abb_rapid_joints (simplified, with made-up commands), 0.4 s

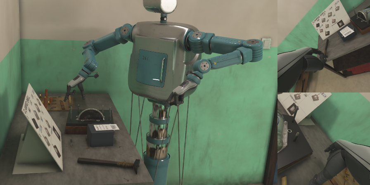R joints 22 66 -48 125 19 -73 81, 396 -334 948, 0 1 -100, 93 -37 0, 69, tips 15 -11 123, 16 103 125, 6 44 74. L joints 60 93 -75 128 62 -41 29, 380 359 1052, 0 0 -100, -95 30 0, 0, tips 33 -78 95, 29 -110 121, 5 -40 64. Torso joints 423. Base. Camera 1724 1170 1535, -76 -59 -26, -63 78 6
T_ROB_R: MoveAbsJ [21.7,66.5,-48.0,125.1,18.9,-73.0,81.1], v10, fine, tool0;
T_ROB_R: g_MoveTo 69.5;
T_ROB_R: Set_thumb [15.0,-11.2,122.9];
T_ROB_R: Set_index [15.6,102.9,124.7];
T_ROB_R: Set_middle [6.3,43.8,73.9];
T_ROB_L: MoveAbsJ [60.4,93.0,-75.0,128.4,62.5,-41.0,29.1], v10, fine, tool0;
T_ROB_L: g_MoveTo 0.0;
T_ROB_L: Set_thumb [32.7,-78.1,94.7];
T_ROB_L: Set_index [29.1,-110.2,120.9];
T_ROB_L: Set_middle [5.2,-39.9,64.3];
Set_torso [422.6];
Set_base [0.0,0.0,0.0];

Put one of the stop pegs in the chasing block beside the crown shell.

T_ROB_R: MoveAbsJ [17.5,59.3,-48.1,128.1,9.6,-84.8,95.5], v100, fine, tool0;
T_ROB_R: g_MoveTo 36.5;
T_ROB_R: Set_thumb [15.0,14.1,108.0];
T_ROB_R: Set_index [14.8,83.3,115.0];
T_ROB_R: Set_middle [6.3,43.8,74.1];
T_ROB_L: Set_thumb [32.7,-78.1,94.6];
T_ROB_L: Set_index [29.1,-110.0,121.0];
T_ROB_L: Set_middle [5.2,-39.9,64.2];
Set_base [0.0,0.1,0.0];
